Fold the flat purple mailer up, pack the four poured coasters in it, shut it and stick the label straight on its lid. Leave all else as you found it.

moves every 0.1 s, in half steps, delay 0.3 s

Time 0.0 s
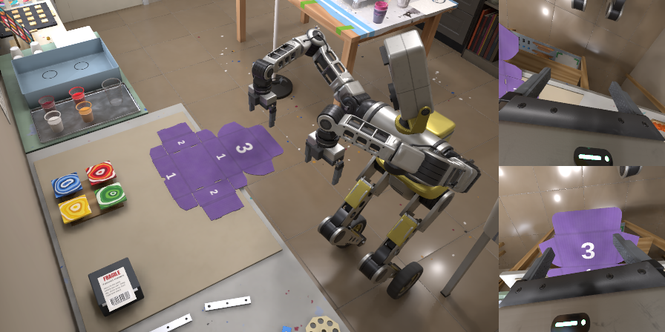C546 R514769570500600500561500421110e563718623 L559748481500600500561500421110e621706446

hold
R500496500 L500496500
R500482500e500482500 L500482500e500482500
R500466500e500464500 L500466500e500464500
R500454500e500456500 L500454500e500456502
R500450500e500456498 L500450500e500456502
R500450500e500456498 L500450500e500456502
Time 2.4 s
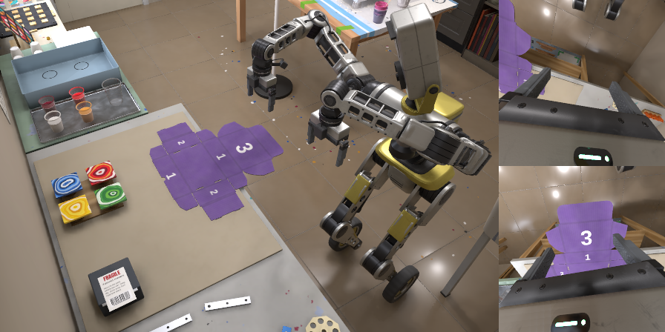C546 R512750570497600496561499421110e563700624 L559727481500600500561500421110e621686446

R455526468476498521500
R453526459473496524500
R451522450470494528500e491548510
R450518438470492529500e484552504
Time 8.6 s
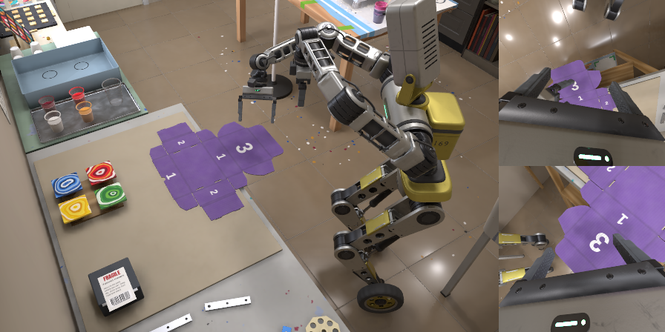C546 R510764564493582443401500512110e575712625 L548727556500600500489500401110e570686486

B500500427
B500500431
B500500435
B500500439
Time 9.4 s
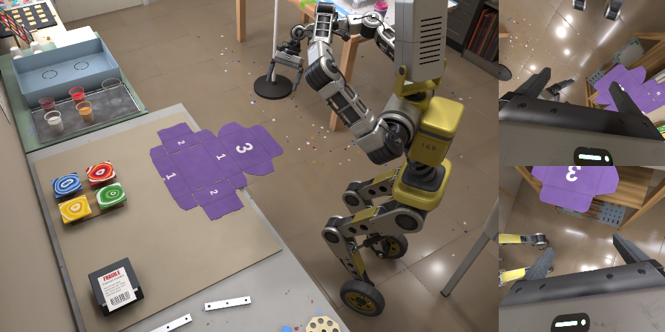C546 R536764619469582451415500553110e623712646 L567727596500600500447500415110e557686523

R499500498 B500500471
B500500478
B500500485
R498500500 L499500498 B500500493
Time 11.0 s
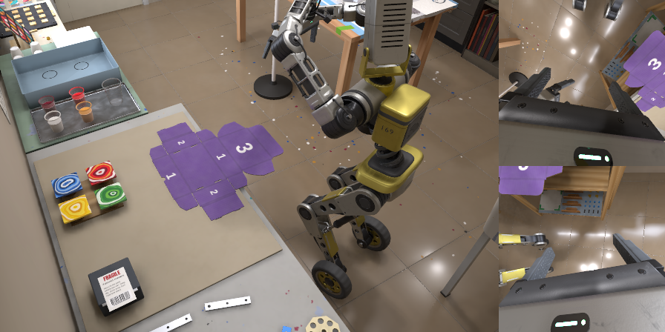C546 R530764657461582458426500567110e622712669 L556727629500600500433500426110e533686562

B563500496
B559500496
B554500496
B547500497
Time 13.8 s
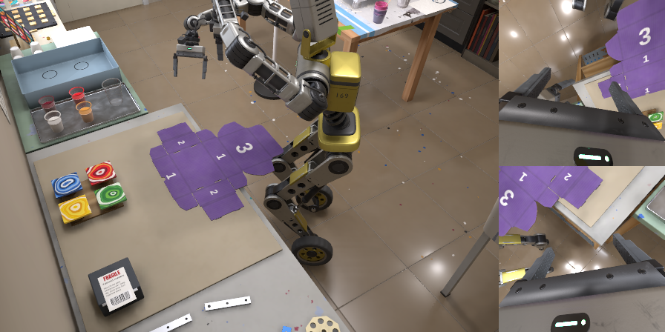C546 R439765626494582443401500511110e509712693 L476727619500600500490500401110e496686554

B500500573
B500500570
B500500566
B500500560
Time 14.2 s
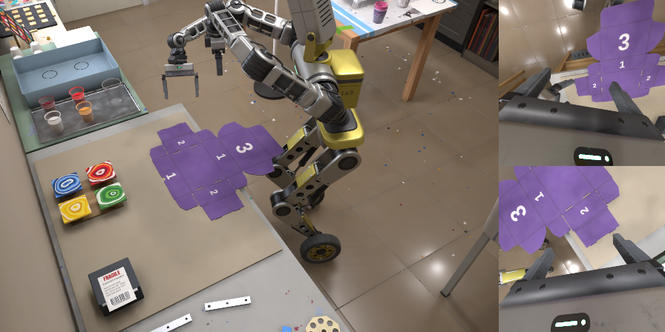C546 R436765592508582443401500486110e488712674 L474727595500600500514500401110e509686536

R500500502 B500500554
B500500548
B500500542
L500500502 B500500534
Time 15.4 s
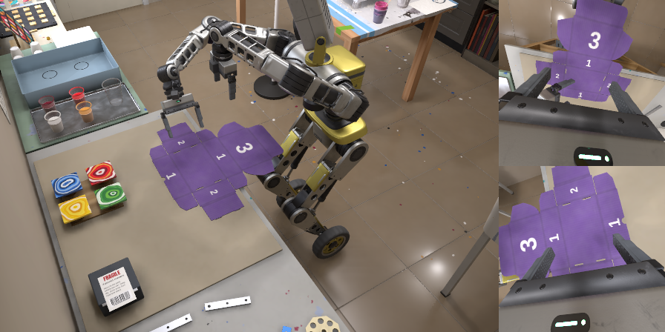C546 R445765546527582449412500453110e465712636 L481727561500600500547500412110e536686516

R499492489490506491500 L519550459537520485500
R494494482486510488500 L531572444554526483500
R495498480485510488500 L544584441566528484500
R495512486490506491500 L555588446575522488500
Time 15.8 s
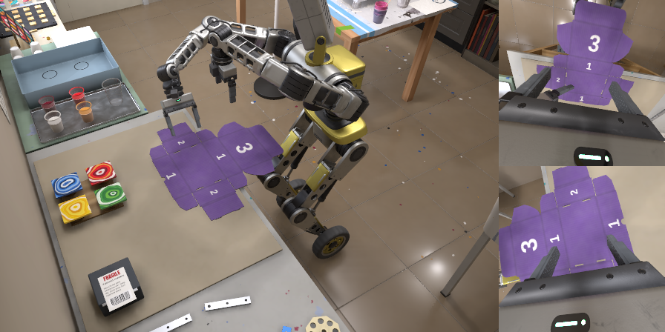C546 R445764545528580446411500455075e465713637 L482731558504600509542506410095e536688513

R496526491497502497500 L561588454578512493500e579628394
R498530493500500502500 L566586461577496499500e603624411
R500532498503498503500e501510496 L568584468576478503500e630622428
R502534500505496503500e499506487 L566584476570456501500e654608446
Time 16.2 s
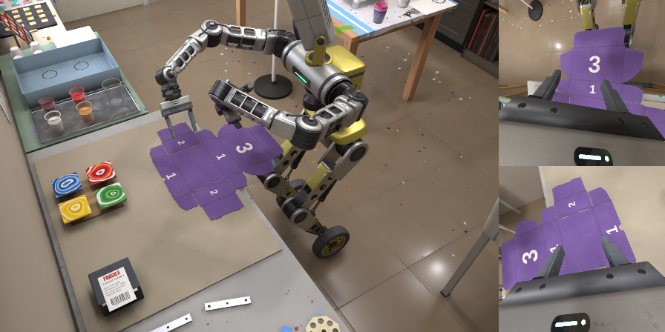C546 R444765542530573439409503459070e464717638 L490747547518585549529543415075e544712487

R502534500507494506500e500506485 L561584478559438496500e667580468
R503534503507494506500 L552584480545426485500e662548490
R503532503507494506500 L544580480532420471500
R503532503509494506500 L543580478521420460500
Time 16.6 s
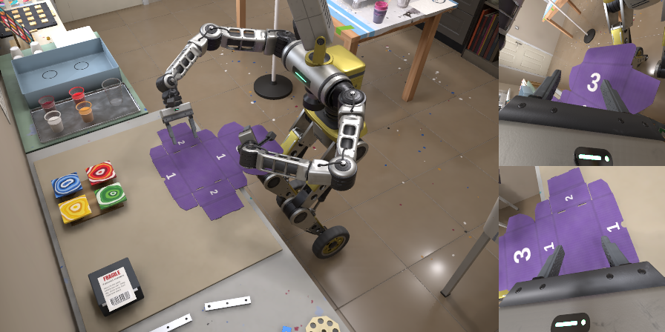C546 R444772541530574440409502458070e464720636 L505766540504544589538582457075e572738470

R503532505509494506500 L543576476514424454500
R503528505507494506500 L539564477509436457500
R501522502505496503500 L534548480507452465500
R500512500 L520526487503474480500
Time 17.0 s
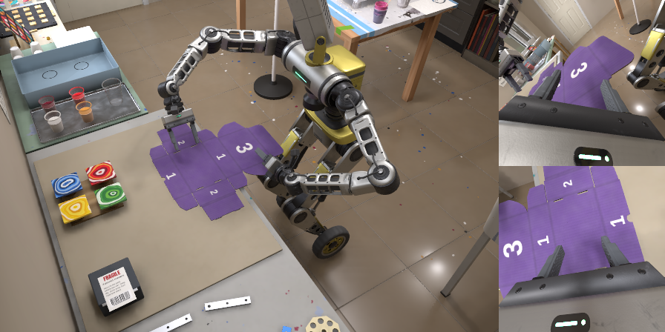C546 R445779542529579446411501454070e464721633 L516784536456524586563577511075e605743470

L505510495500492494500
hold
hold
L500498500
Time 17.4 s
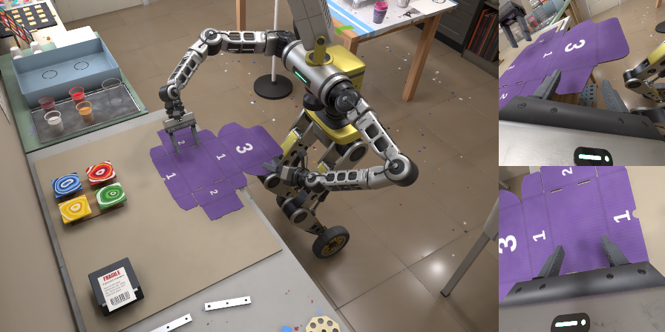C546 R445784542528582450413500451070e464722631 L523795531434534567571557540075e617738473

hold
hold
hold
R502526500 L496502507
R502550499 L491506518
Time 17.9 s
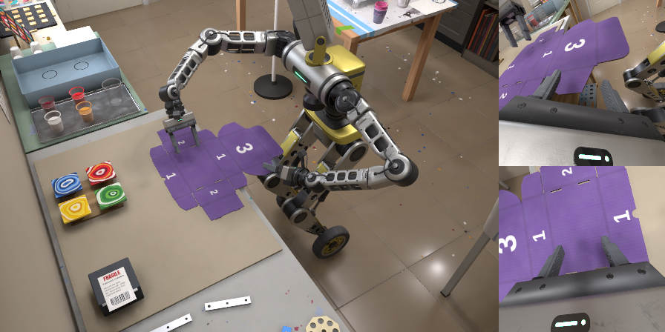C546 R445784542528582450413500451070e464722631 L523795531435535567571557540075e617738473

R500546498 L484504529
R500526500 L478500536
R500516500 L477500542
R500516500 L480494538
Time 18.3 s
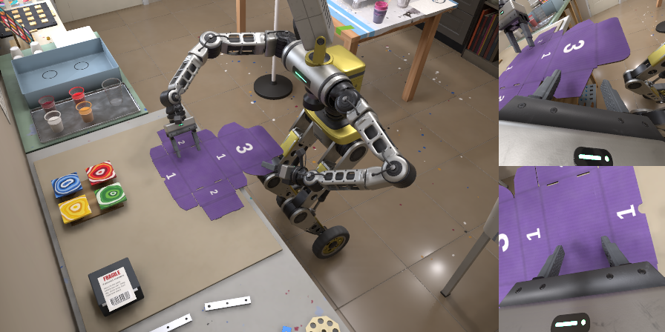C546 R446789542528582450413500451070e464725631 L522795533435535567571558540075e616739473

L484460521502500500500
R502506500 L489424503502502500495
L487408493506502501500
L482408489510502502490e507462498
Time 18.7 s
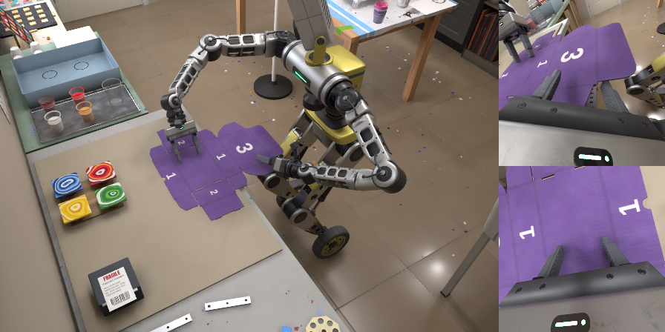C546 R445794542528582450413500451070e464728630 L517794542435534567571557540075e609744471

L473410485514504503500e499474498
L462410480517504504490
L451418473521502505500
L442428469524502504494
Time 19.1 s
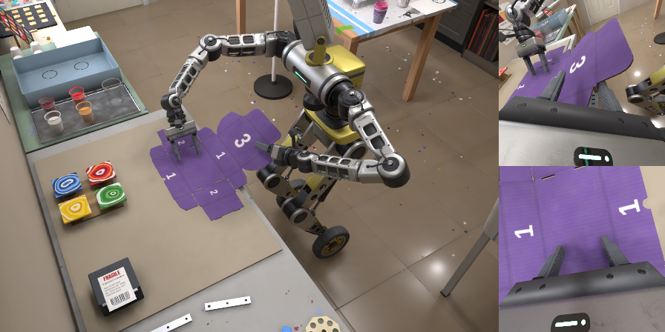C546 R445794542528582450413500452070e464728630 L514774541435530570571556541060e610736471

L433448464526504496500
L427468461526504488490
L431492462522502479500
L440512462518502471487
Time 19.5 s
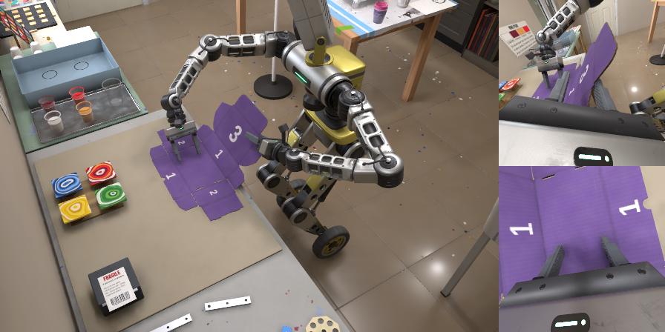C546 R445794542528582450412500452070e464728630 L505759536437518575571552547045e606734469

L447522466516504469500
L452522469516506469490e440492501
L461520476514508469500
L469514484513508472500
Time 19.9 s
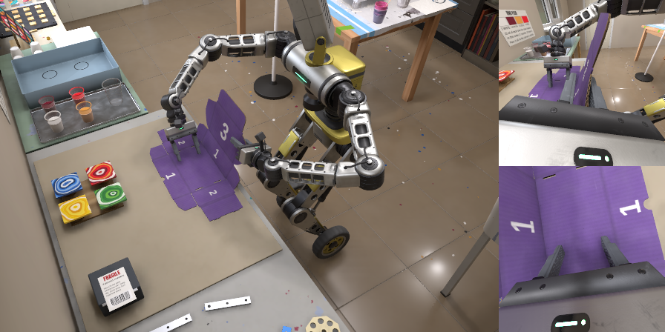C546 R445794542528582449412500452070e464728630 L489756527443515581581528552022e591735468

L482508491508504484500
hold
hold
L500500500498500500487
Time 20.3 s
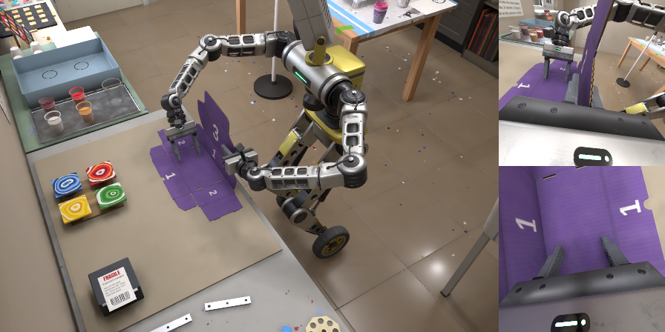C546 R445794542528582449412500452070e464728630 L481760522452517586587504548013e578734469

hold
hold
L498502500500498500500
hold
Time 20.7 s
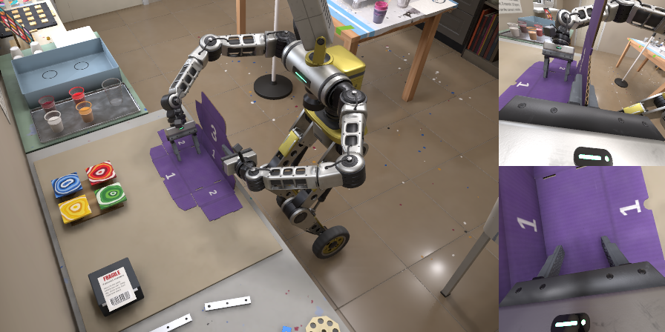C546 R445794542528582449412500452070e464728630 L481759522452518586588503548002e577733469

hold
L495506497501500496500
R502504500 L489508495504500493500
R502494500 L482510491507500487500
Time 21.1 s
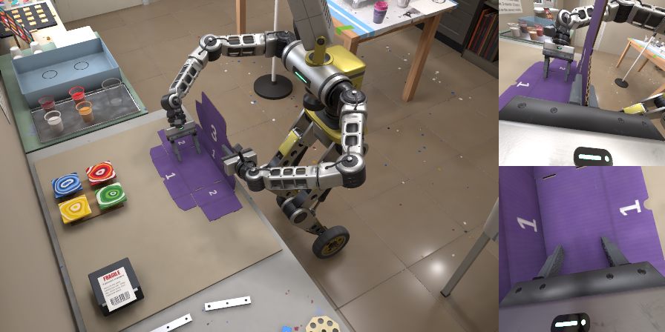C546 R445794542528582449412500452070e464728630 L481760522452517586587503548002e577733469

R497482505500500498460 L474510487511498482500
R470476529500510492500 L473512485511498482500
R444476556501520482500 L473514485511498482500
R433478568500524477500 L464522480516498471500
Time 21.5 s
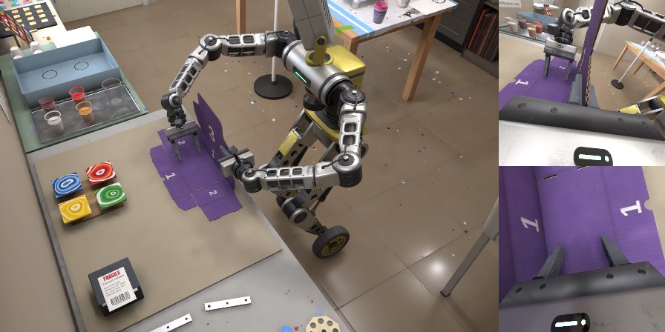C546 R446793542528582450413500451070e464728630 L479759521453517587588497548002e575733469

R433480568500524477470 L453530476523498460500
R436482564504528476500e500502516 L449538473524500455500
R444484556507532473500e500500506 L451544473524498455500
R463490538511536474500 L455548474523498456500
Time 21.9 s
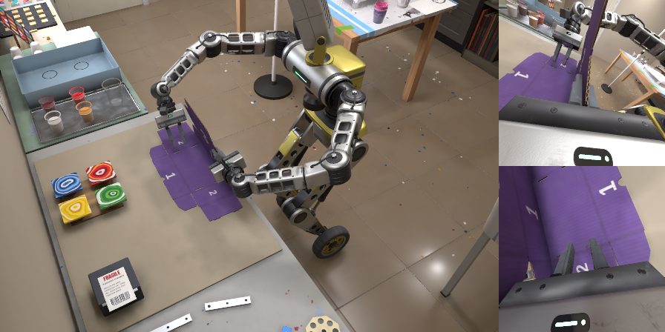C546 R434787554531578445407512465015e463728636 L471760517457517589584473546002e567733471

R482498520517538475500 L460550477523498458500
R491500512519538476500 L476540488513498472500
R495502511521540474500 L494524499505498489500
R498502510521540472500 L501514502500500498500
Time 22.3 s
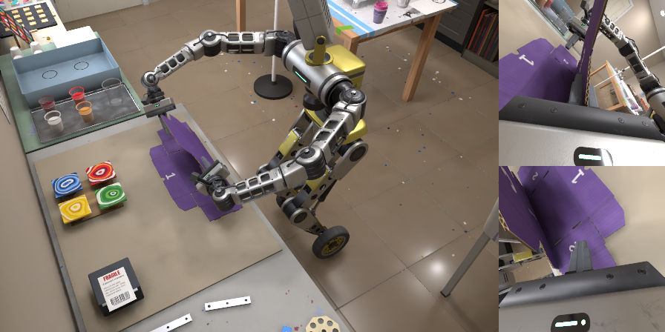C546 R424784565532575442405530487000e463729639 L461765511461514591572443539002e549737480

R498502510519540474500 L505510503
R498502508519538476500 L516502510493500513500
R498502508518534478500 L534488521482502529500e557468453
R498502508516532477500 L545478526477502542500e575460449
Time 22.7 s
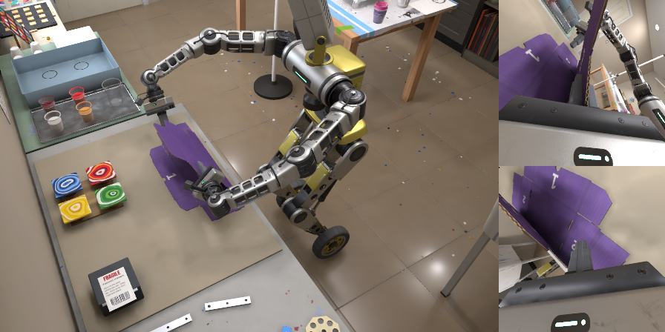C546 R423785567530578445417549525000e463727640 L458768509462513592564432536002e543741486

R496502509519536476500 L554480530474502547500e582472453
R498502510518534478500 L561486534469502548500
R499502504509520488500 L565494537469502550500
R505504489505508497500 L565502537469502550500
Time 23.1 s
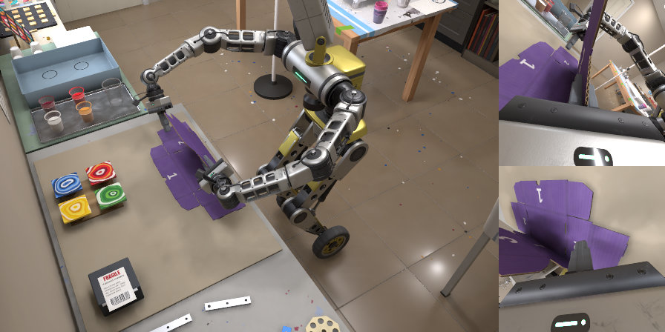C546 R422785569529580447434557549000e463725640 L463764512459514590575449542002e553736477

R519506449508508500500 L565512537469504550500
R535506412514510502500e507478442 L565518535471504550500
R540506401518512503500e510480428 L566526533471502550500
R543508404516514502500e510490428 L547528524474502545500
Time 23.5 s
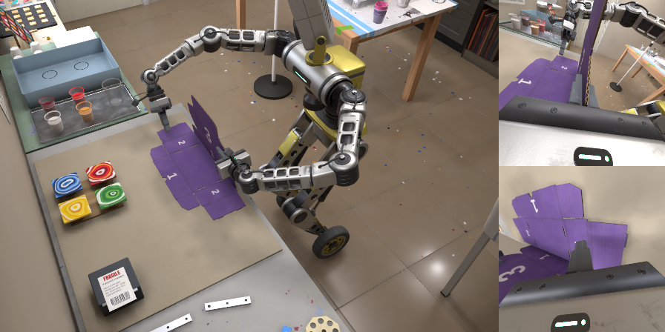C546 R423785568528582449450557565000e463724639 L478759521451517586587497550002e572733470

R550510410512512501500e514494437 L497522495482502529500
R562514417510508501500 L459516473493504513500
R576518429506504500500 L464518478
R575518447 L485518492498500501500
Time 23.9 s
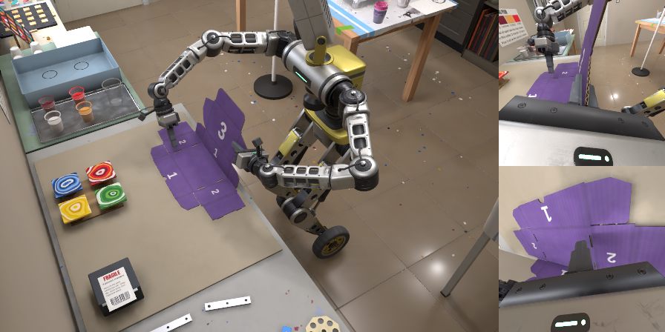C546 R433787547523588457456548576000e465721625 L489761527447516583581537545002e587736468

R544508474 L499516498
R510502492
L499516498
hold
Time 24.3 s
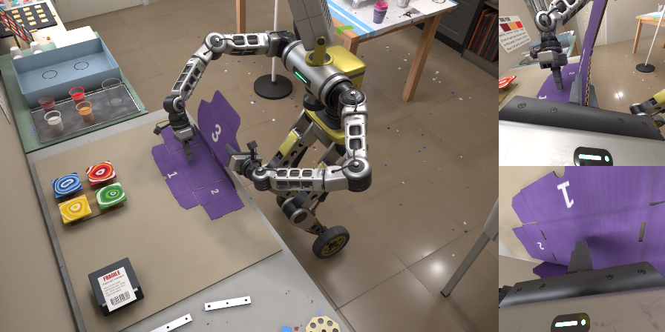C546 R449790533521589460458545579000e468718616 L484761524447515584580541543002e582738468

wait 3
R496502499
R496504499
hold
hold
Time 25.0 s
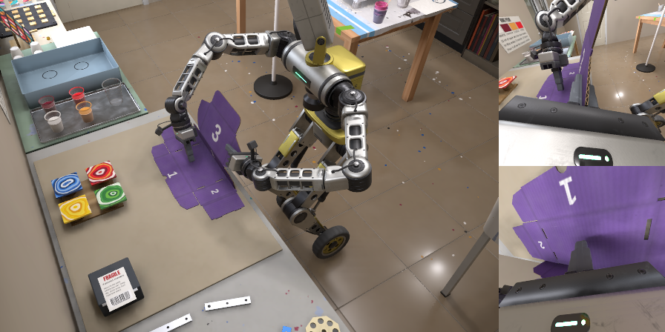C546 R449790533521589460458545579000e468718616 L484761524447515584580541543002e583738468

R516506508
R535510517
R540512523
R536514520 L500516500498500500500
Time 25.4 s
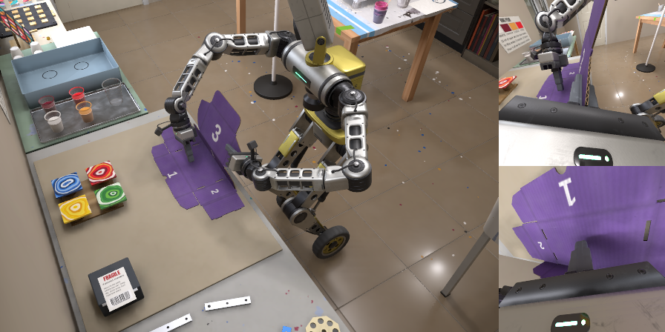C546 R448790533521589460458545579000e468718615 L484761524447515584580541543002e583738468

R522518512 L511518505494500509500
R505522503e494516507 L522522510487500519500e523504498
L528524511485500525500
R499510498 L526524511485500525500
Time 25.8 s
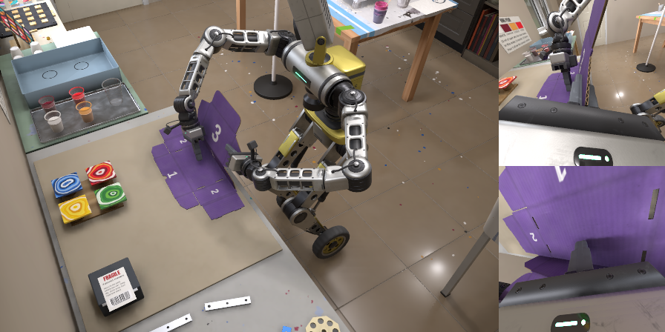C546 R457793537521589460458545579000e468714621 L484761524447515584580542543002e583738468

L526524511485500525500
L524522510486500523500
L513516505490500514500
L502510499497500503538
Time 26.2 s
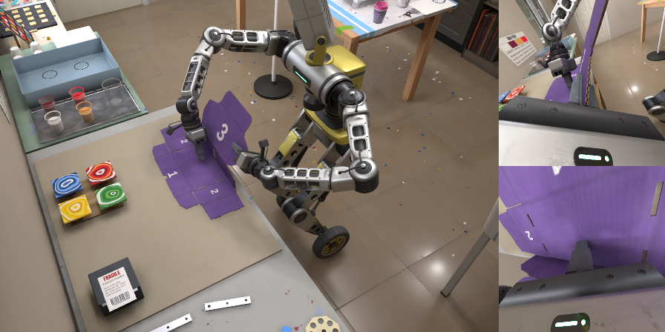C546 R457794538521589460458546579000e467716622 L490763527445513582570560538002e589739468

L506508501501498496500
L517504506504500491540
L525504500505500489500
L528506487504500491500
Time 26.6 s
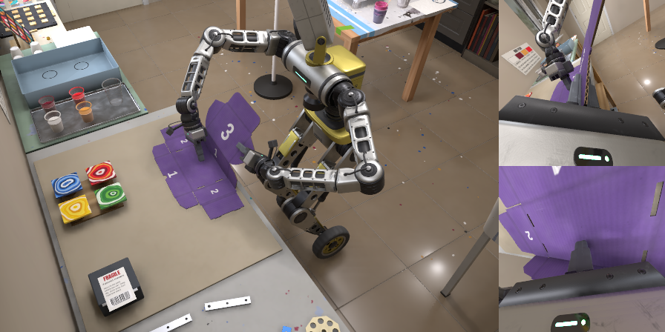C546 R457794538521589460458546579000e467716622 L493765529443512581563570533020e593741468

L530504462504500493500
L529500441504500493500
L530498431504502493500
R499506498 L530498431504502493500
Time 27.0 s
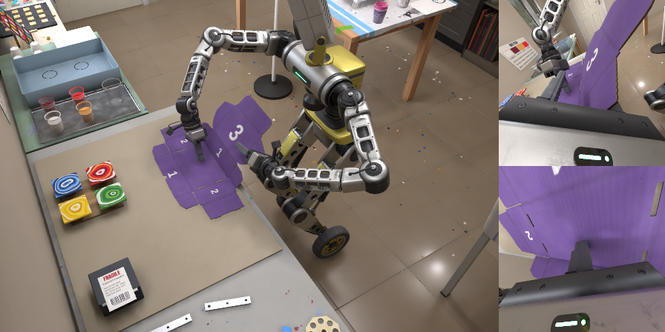C546 R457794538522589460458546579000e467716622 L498766528444514581567565536060e597740469

R499488498 L530498431503500495500
R500468498 L528498437503500495500
R510458502 L520498464503500497500
R515464508 L507500489
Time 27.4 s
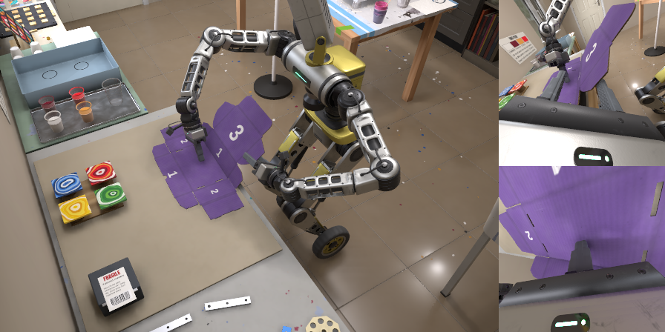C546 R457794538522589460458545579000e467716622 L505766514445514582571560537060e605738469

R509480506
R503494503
hold
hold
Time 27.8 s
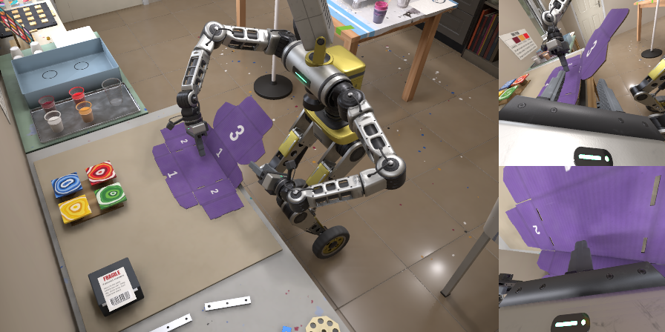C546 R459787539521589460458545579000e468711624 L510765505445514582572557539060e608737470

hold
hold
hold
R502500500
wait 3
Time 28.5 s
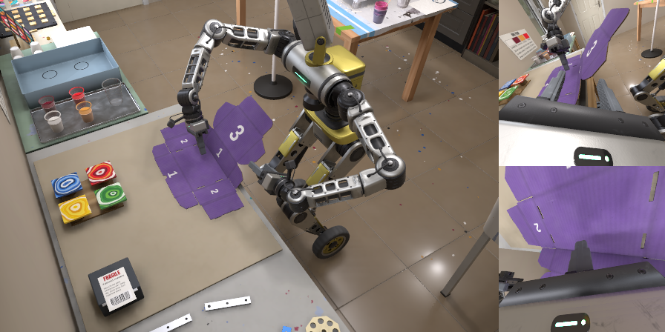C546 R459786539521589460458545579000e468710625 L509766505445514582572557538060e608737470

B504500500
B516500500
B531500500
B544500500
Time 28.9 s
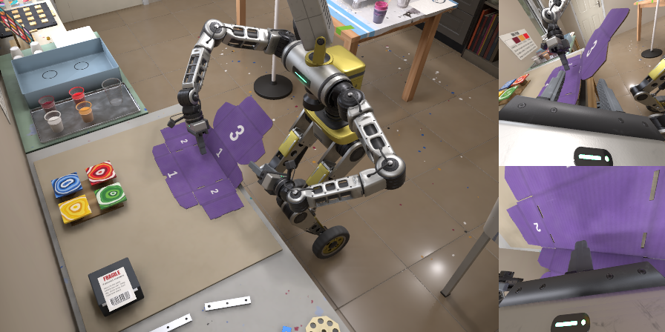C546 R460786539521589460458545579000e468710625 L509766506445514582572557538060e608737470

B551500500
B550500500
B543500500
B530500500
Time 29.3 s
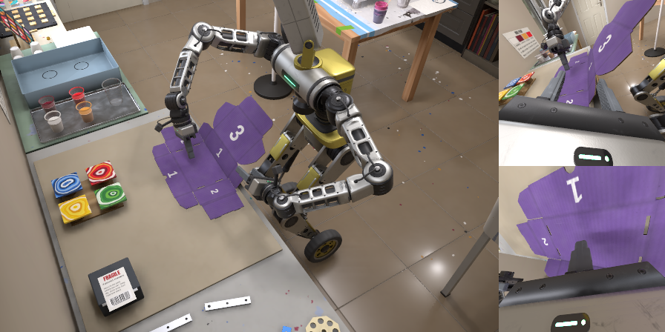C546 R446786532521589460458545579000e457710619 L496765498445514582572558539060e597737464

R502498500 B513500500
hold
hold
hold
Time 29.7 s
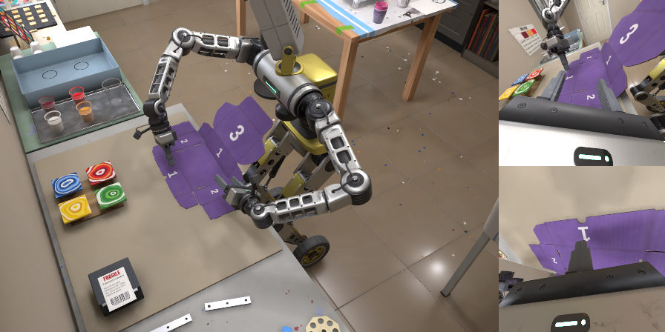C546 R431786524522589460458545579000e440710610 L481766490445514582572557538060e580737455

hold
hold
R535500517 L494498500502498478480
R569500536 L486498498503494455500
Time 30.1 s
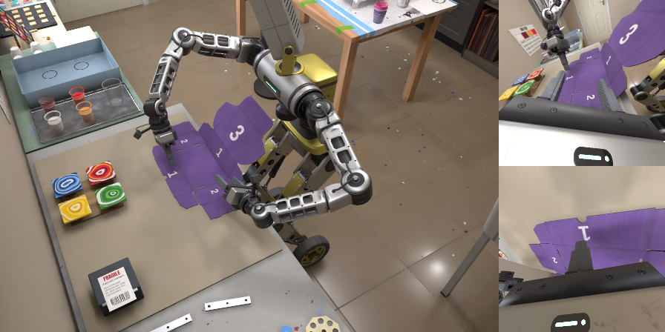C546 R432786524521589460458545579000e440710610 L482766491445514582572557538060e580737455

R582500544 L484496500503492447500
R582506544 L484498500503492447500
R576522540 L477500500499492446500
R565534535 L468504502495492447460
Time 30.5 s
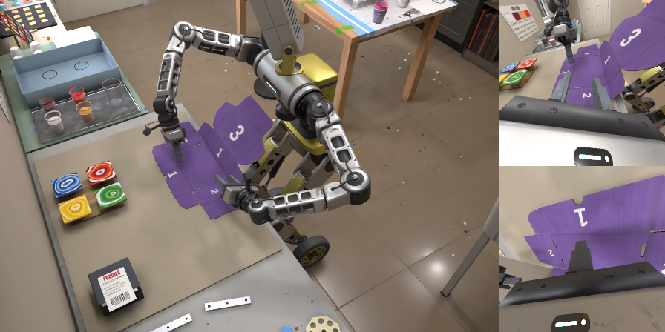C546 R442786529521589460458545579000e441706614 L480765491447525581582540541040e579736455

R538532520 L446510509483494454500
R513524505e500500494 L427514512471494462500e400468495
R502520500e499506489 L416518516463496468500e387458504
R498518500 L413522519459498473500e382454517
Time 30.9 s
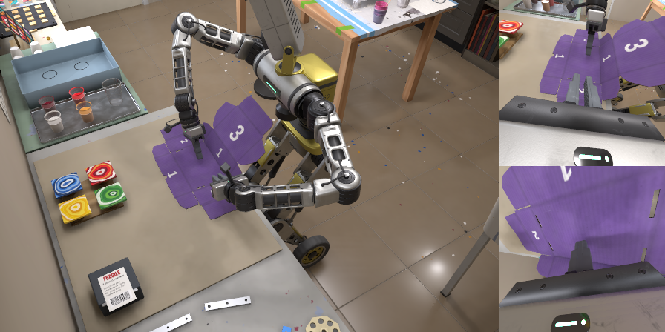C546 R457791538521589460458545579000e443699617 L473766491456547577589507546000e571733453

R498512500 L412528521458500477500
L414534523460500479500
L418542529463498482500
L424548532465498483500
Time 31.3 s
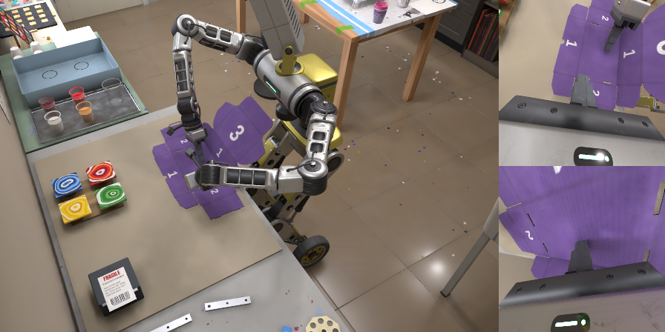C546 R458794538521589460458546579000e443699615 L455770495469575559588500547000e547725455

L425552535467500483500
L427554535469500484500
L431552534469500484500
L434548531471500484500
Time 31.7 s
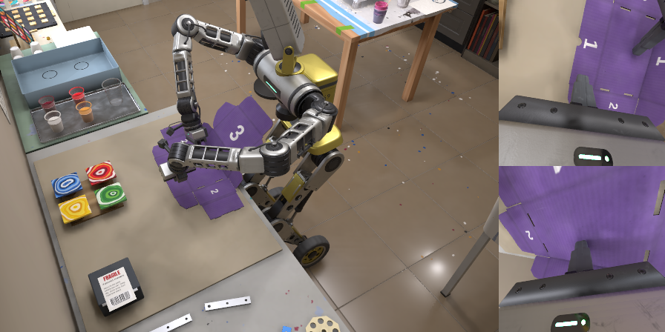C546 R458794538521589460458546579000e443700616 L437779501481592535588500547000e520719467

L457534522482500489500
hold
hold
L500502500
